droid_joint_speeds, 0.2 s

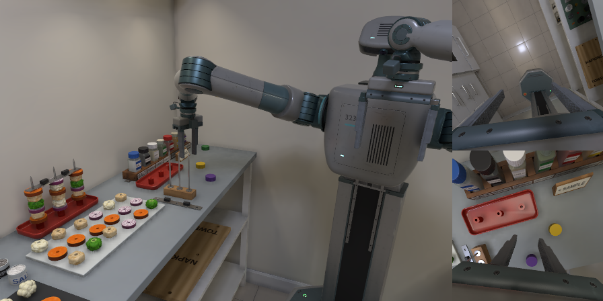R joints 111 25 95 115 -101 -70 -40, 216 -694 100, 1 -1 -100, -99 12 -1, 58. L joints 116 29 -71 129 -52 99 -73, 349 94 329, 0 0 -100, 0 -100 0, 128. Torso joints 704. Base. Camera 1161 208 563, -76 -56 -32, -60 80 2

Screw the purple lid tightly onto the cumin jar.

[0.01, -0.18, 0.28, 0.66, 0.36, 0.29, -1.58, 0.55, 0.00, 0.00, 0.00, 0.00, 0.00, 0.00, 0.00, 0.00, 0.000, 0.000, 0.000, 0.00]
